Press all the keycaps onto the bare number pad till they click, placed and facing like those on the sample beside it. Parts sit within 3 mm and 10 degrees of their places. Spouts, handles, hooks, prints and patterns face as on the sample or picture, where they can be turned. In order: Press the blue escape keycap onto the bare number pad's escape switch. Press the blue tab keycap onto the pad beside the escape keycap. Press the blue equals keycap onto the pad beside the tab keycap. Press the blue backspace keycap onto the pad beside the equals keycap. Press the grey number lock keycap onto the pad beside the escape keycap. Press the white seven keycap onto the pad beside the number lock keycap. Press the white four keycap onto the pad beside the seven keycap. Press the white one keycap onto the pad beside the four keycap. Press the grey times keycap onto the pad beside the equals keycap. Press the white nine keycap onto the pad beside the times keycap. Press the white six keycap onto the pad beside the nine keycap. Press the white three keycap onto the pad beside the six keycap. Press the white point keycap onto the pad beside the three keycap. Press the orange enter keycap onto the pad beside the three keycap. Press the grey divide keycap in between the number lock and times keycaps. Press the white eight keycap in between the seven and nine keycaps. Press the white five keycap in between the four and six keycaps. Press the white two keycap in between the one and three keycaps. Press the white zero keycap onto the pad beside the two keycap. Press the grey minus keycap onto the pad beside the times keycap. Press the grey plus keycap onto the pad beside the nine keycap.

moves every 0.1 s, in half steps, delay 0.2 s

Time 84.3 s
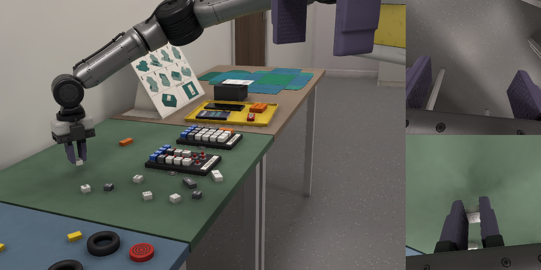C519 R414601503500600500584500554017e483519524 L528515360500600500462500592094e582481300

R596488510499588498500e532460583
R603494510499594498500e539462578
R603496510499598498500
R605500509499600498500
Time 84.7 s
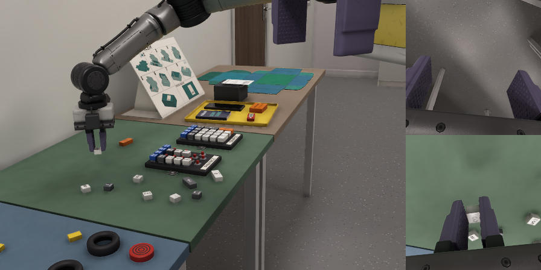C519 R430596504499600500600501505017e489509541 L528515360500600500462500592094e582481300

R606502510499602498500
R609504511500604500500
R611506511499606498500
R611510511499606498500
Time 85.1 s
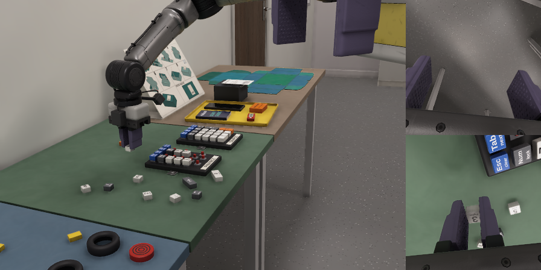C519 R449596506499600500584500446017e498505555 L528516360500600500462500592094e582481300

R609510511499608498500
R609510511500606497500
R607508512499604498500
R585508508500584500500
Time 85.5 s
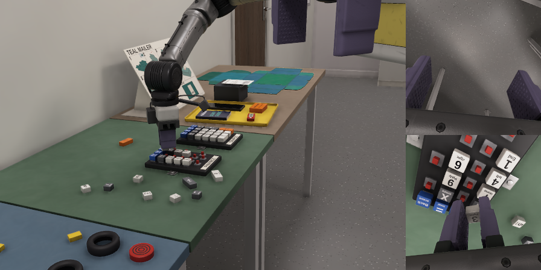C519 R475597508499600500514500401017e509506566 L528515360500600500462500592094e582481300

R558506505500556500500
R527502500500530500500
R508500501
hold
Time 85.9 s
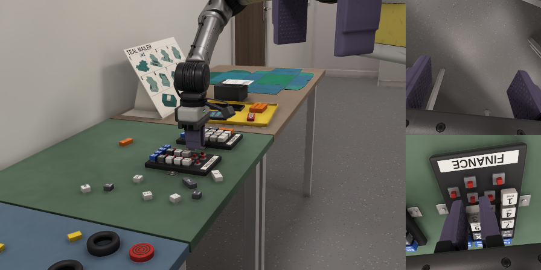C519 R491599510499600500463500407017e516506572 L528515360500600500462500592094e582481300

hold
R499512498
R499522498
R502524499
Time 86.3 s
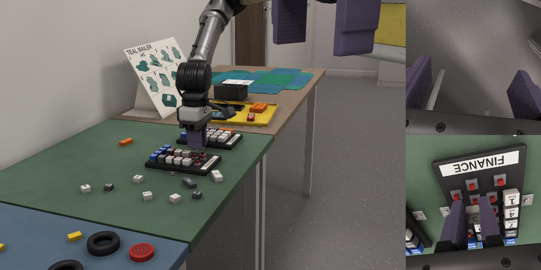C519 R491599510499600500461500408017e517506572 L528515360500600500462500592094e582481300

R503520500
R504516499
R507516500
R509522499
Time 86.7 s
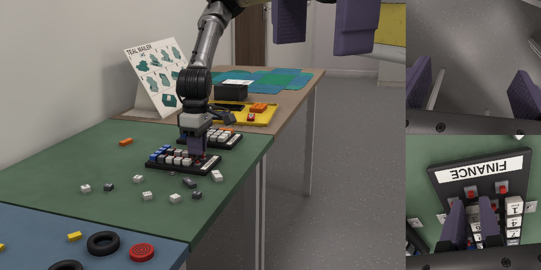C519 R491603510499600500461499408017e515507571 L528515360500600500462500592094e582481300

R509530499500500497500
R510532500
hold
hold
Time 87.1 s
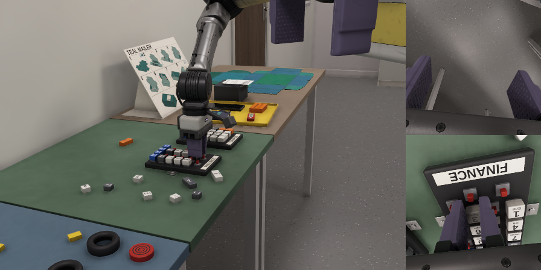C519 R491604510499600500461500408017e514508570 L527515361500600500462500592094e582481300

hold
R506518501
R501506502500500497510
R501502502500500497509
hold
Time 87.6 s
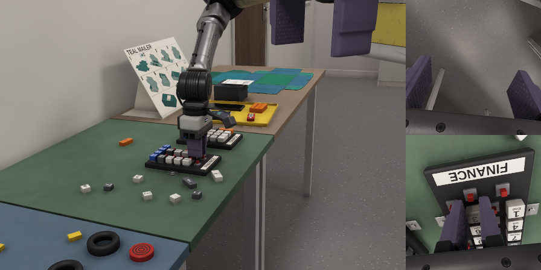C519 R491604510499600500461499408017e515508570 L527516361500600500462500592094e582481300

hold
R500500500
R500490500
R500478500
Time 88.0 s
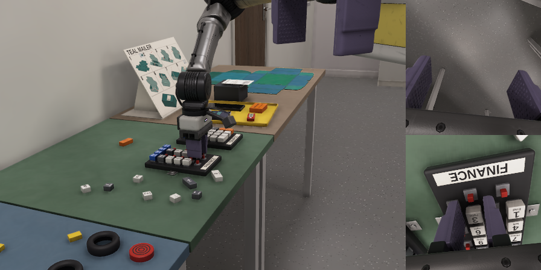C519 R491604509500600500461500408026e515508570 L528515360500600500462500592094e582481300

R498470494500502500500
R496470481500504500500
R489476451500512500500
R484484420500520500500e446512455
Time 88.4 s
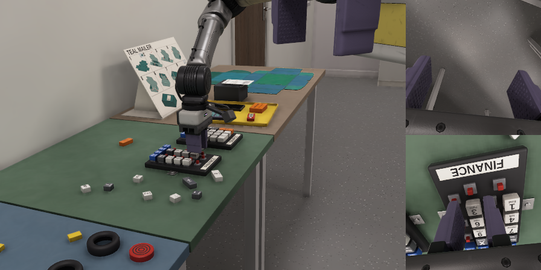C519 R491600509500600500460500408026e516507571 L528515360500600500462500592094e582481300

R480492394500524500500e424522429
R478498383500528500500e421526417
R477506379500530500500e424532407
R477510379500530500500e430534400
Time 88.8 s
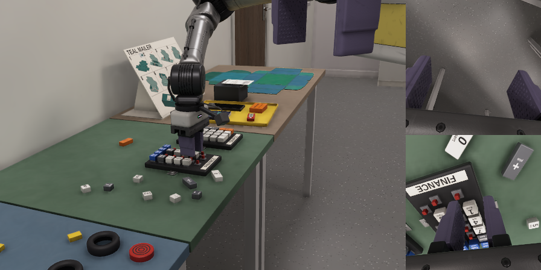C519 R488597495500600500450500414026e506509563 L528515360500600500462500592094e582481300

R479514382500528500500e440534400
R481518391498526501500
R486526419498520501500
R491530450498512501500
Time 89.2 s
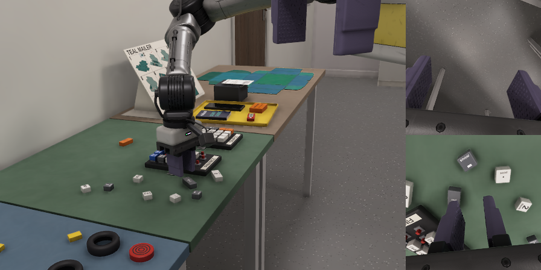C519 R483599467500600501431501428026e491516542 L528515360500600500462500592094e582481300

R495532479
R498528494500502500500
R500518500
hold
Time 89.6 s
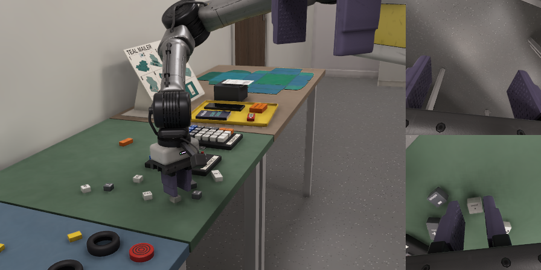C519 R481605457500600500425500433026e487522531 L528515360500600500462500592094e582481300

R500500503
hold
R498500501
R499508498
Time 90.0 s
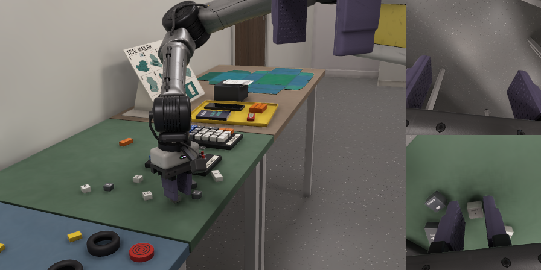C519 R481607458500600500425500434026e487524530 L528515360500600500462500592094e582481300

R497514500500498500485
R498512501
hold
hold
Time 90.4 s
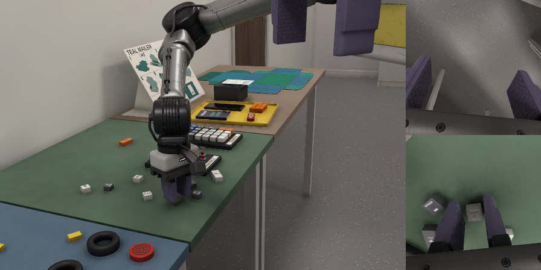C519 R481608457500600500426500433026e487524530 L528515360500600500462500592094e582481300

hold
hold
R502498499
R500484500
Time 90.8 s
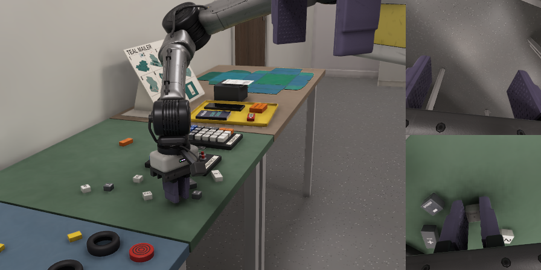C519 R481609458500600500426500433018e487525530 L528515360500600500462500592094e582481300

R500466500500500500493
R501448509500498500500e497468517
R506442523500494500500e503460535
R515454551500488500500e516464553
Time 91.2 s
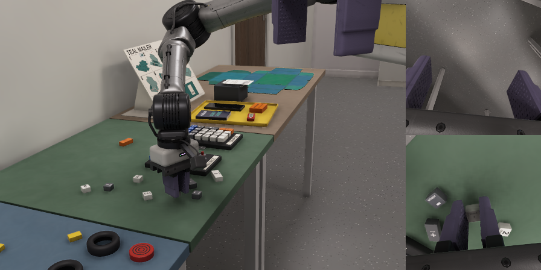C519 R481604458500600500426500433017e487523531 L528515360500600500462500592094e582481300

R524474579500482500500
R533490602502476499500
R536498612502472499500
R536504615500470500500
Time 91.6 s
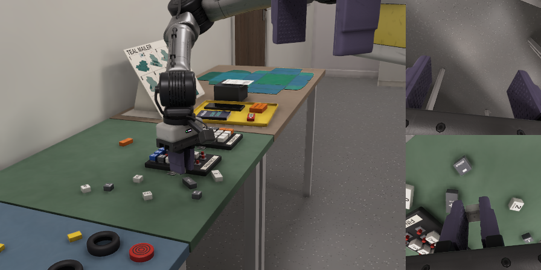C519 R484596467499600500431499427017e491516541 L528515360500600500462500592094e582481300

R536510615500470500500
R534512609500472500500
R532512600502476499500
R524510574502482499500
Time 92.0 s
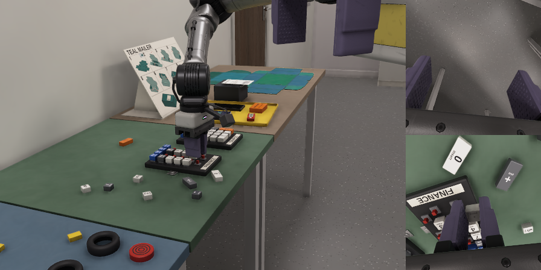C519 R492597493500600500450500413017e505511561 L528515360500600500462500592094e582481300

R514506547500488500500
R505504521
hold
R500500500
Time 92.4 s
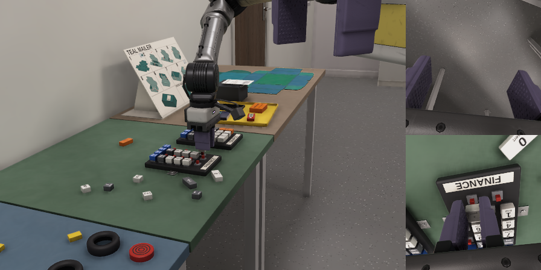C519 R496598506500600500461500408017e516507571 L528516360500600500462500592094e582481300

hold
R500502500
R500510500
R497520500
R499524498
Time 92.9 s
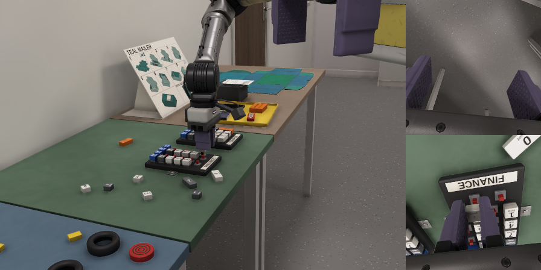C519 R497599508500600500461500408017e517507572 L528515360500600500462500592094e582481300

R500522500
R503516500
R507514500
R507520500e489504491
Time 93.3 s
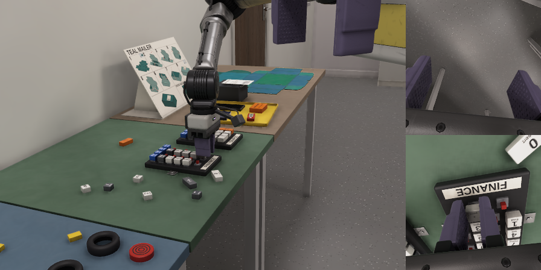C519 R496603507500600500461500408017e515508571 L528515360500600500462500592094e582481300

R509530499
R510532500
hold
hold
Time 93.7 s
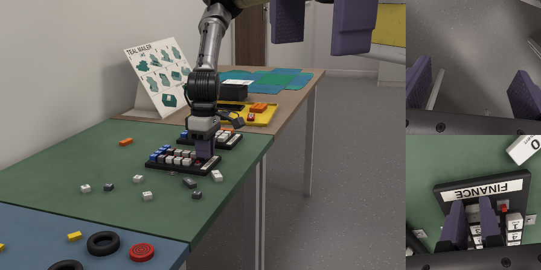C519 R496604507499600500461499408017e514509570 L527515361500600500462500592094e582481300

hold
R506516501
R501504502499500496510
R500502503500500497509
hold
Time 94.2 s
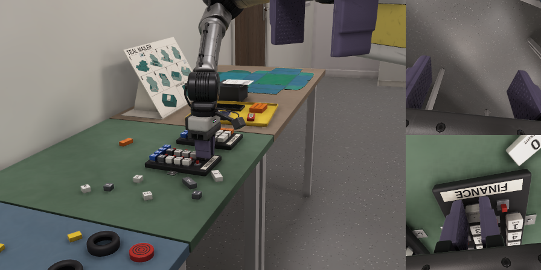C519 R496604507499600500461499408017e514509570 L527516360500600500462500592094e582482300

hold
hold
hold
R502498499
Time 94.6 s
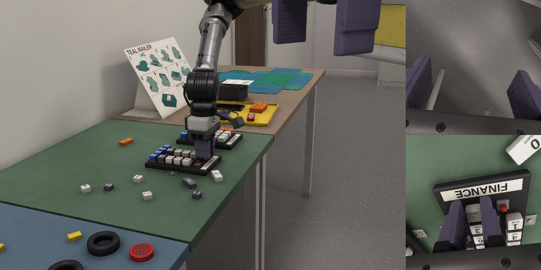C519 R496604508500600500461500408025e515509570 L528515360500600500462500592094e582481300

R502490499
R498480501500500500524
R492472506
R481470511500502500500
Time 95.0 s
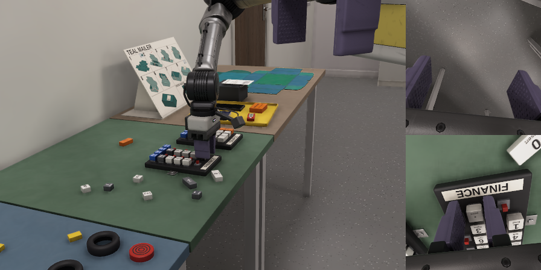C519 R496604507500600500461500408026e515508570 L528515360500600500462500592094e582481300

R455476530500504500500
R429486551500508500500
R407492569500510500500
R394494576500512500500
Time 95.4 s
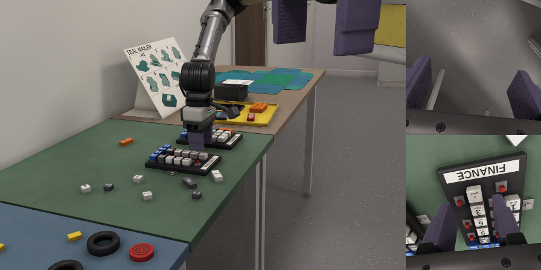C519 R492598510500600500460500408050e518505573 L528515360500600500462500592094e582481300

R390500579500512500500
R388504580500512500500
R388508580500512500500e469506478
R388510580501512502500e458508469
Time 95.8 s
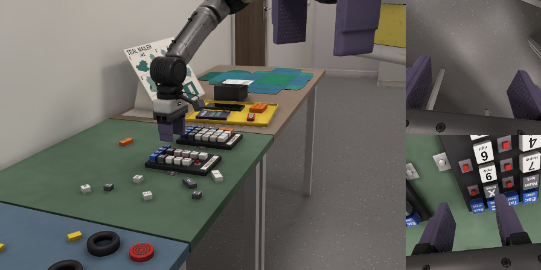C519 R472597526500600500452500412050e519504573 L528515360500600500462500592094e582481300

R392514575501510502500
R403518570501510502500
R428524554501508502500
R455530533
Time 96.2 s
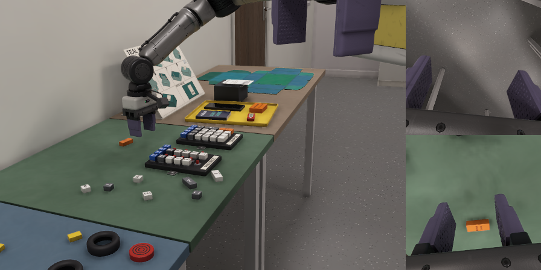C519 R449599542500600500445500416050e511506567 L528516360500600500462500592094e582482300

R479534515502502499500
R494530505
R500518500
R503508500501500502500
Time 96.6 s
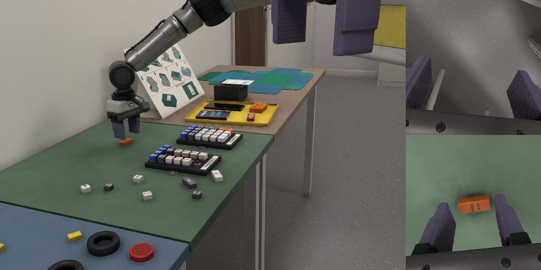C519 R438604551501600500442500419050e504511560 L528515360500600500462500592094e582482300

R500502500
hold
hold
R500508500500498500500
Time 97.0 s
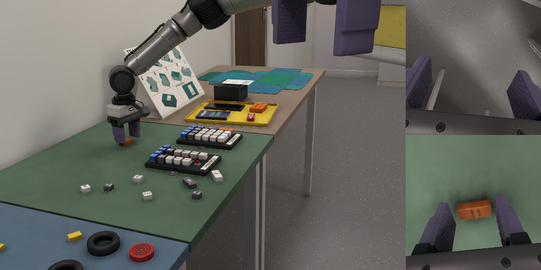C519 R438607551500600500442500419050e503513559 L528515360500600500462500592094e582482300

R501514502500498500485
R500512500
R500506500
hold
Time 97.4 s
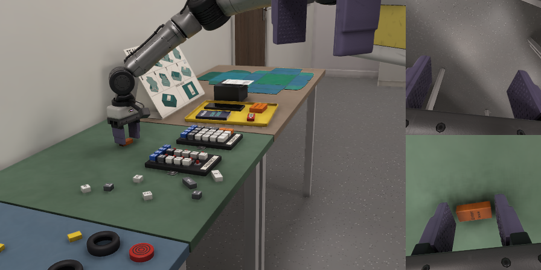C519 R438608551500600500442500418050e503514559 L528515360500600500462500592094e582482300

hold
hold
R500498500500500500492
R500484500
R502468499500498500500
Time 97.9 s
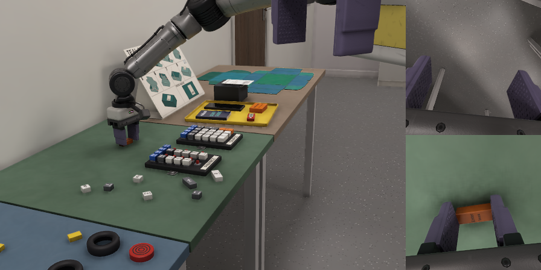C519 R438609551500600500443500418042e503514559 L528515360500600500462500592094e582482300

R509450496500492500500
R521442488500482500500
R547454473500460500500
R573474458499436498500
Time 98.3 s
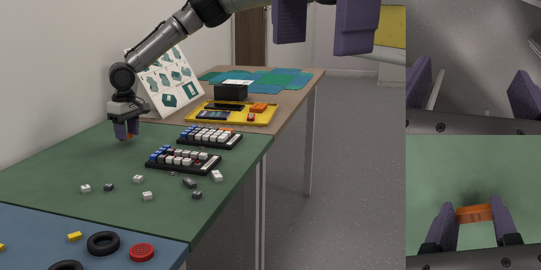C519 R438603550500600500444500417041e505511562 L528515360500600500462500592094e582482300

R594488445499418498500e546472541
R603494438499410498500
R607500436499406498500
R608506437499404498500
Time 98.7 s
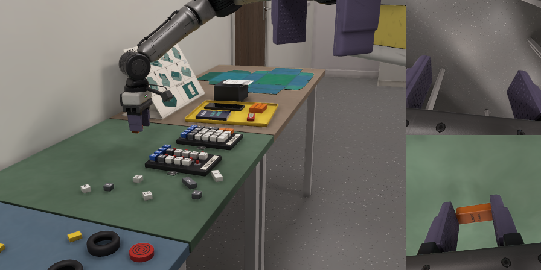C519 R449596544500600500474500403041e514505570 L528515360500600500462500592094e582482300

R608508437500404500500
R608510437500404500500
R604510440499410498500
R596510446499418498500
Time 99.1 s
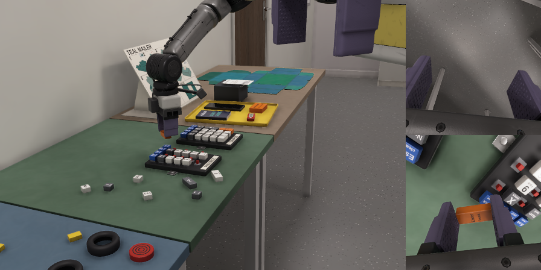C519 R474596529499600500548500413041e522503575 L528516360500600500462500592094e582482300

R571508459500438500500
R545506473500458500500
R518504487500480497500
R505502497
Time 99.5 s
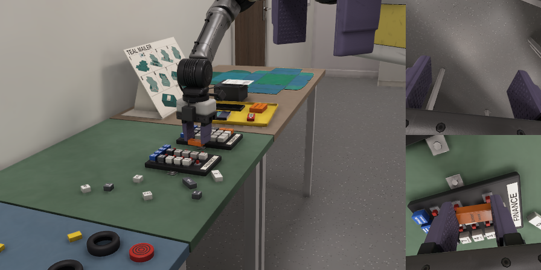C519 R493598518499600500588500453041e524503576 L528515360500600500462500592094e582481300

R500500500500500500500
hold
hold
R500510500
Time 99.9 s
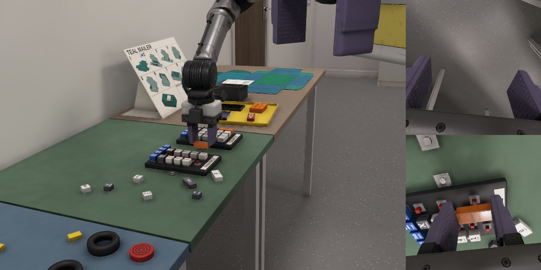C519 R495599516500600500592500462041e523504576 L528515360500600500462500592094e582481300

R500520500
R500524500
R501522502
R504518499
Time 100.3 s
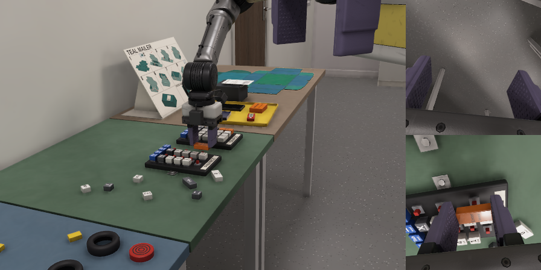C519 R495600516500600500592500461041e522505575 L528515360500600500462500592094e582481300

R506514498
R509520499
R509530499
R510532497
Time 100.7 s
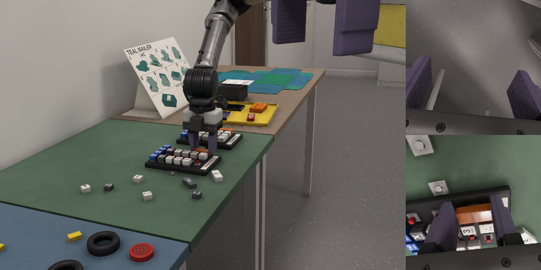C519 R495604516499600500592500461041e521506574 L528515360500600500462500592094e582481300

hold
hold
hold
R504516499
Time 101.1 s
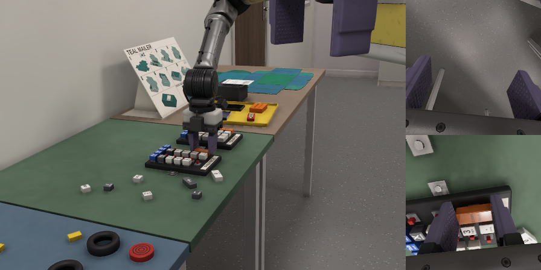C519 R495604516499600499592500461041e520506574 L527516361500600500462500592094e582481300

R501504502503500498510
R501502502502500499509
hold
hold
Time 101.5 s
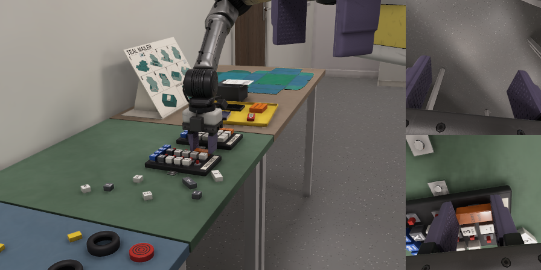C519 R495604516500600500592500461041e521506574 L528516360500600500462500592094e582482300

R499498498
R499488498
R497478500500500500476
R493472497
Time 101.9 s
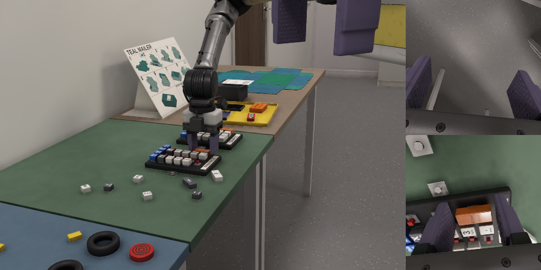C519 R495604516500600500592500461050e521506574 L528515360500600500462500592094e582481300

R483472487
R459478468500498500500e469498481
R432486450500496500500
R408490433500494500500
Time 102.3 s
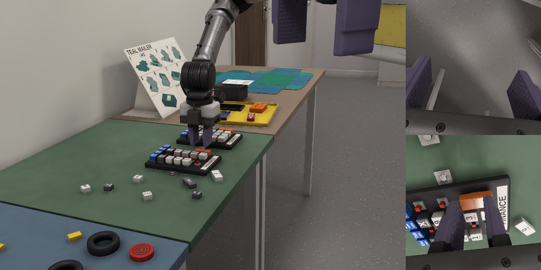C519 R493599515500600500592500461026e522505575 L528515360500600500462500592094e582481300

R399494425500494500500
R397498421500494500500
R397504421500494500500e421514414
R396508420500494500500e424510407
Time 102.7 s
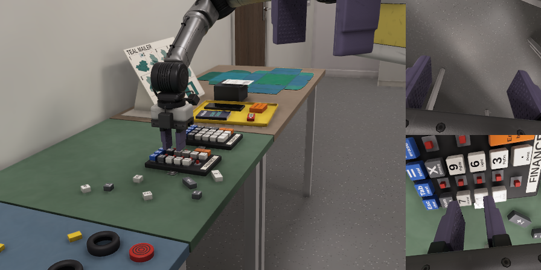C519 R474597501500600500594500465026e508507565 L528515360500600500462500592094e582481300

R396510420501494502500
R402512425501494502500
R411516431500494500500
R432524450
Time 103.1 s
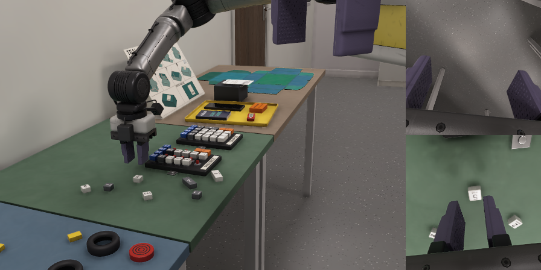C519 R452598485500600500595500469026e492510546 L528515360500600500462500592094e582482300

R458530469498498501500
R482534488500498503500
R494532499
R498518501
